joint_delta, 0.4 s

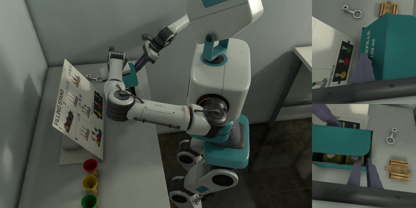R joints 89 75 -92 137 -119 56 49, 460 -204 139, 59 29 -75, 39 -92 -5, 14. L joints 104 15 -101 90 -87 59 25, 523 -66 151, 28 -35 -90, -78 -62 0, 0. Torso joints 319. Base. Camera 101 872 1041, 15 -68 -71, -98 -22 0

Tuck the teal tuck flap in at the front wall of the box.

R560441501413759584411486 L499499498500500501501500 B500500500
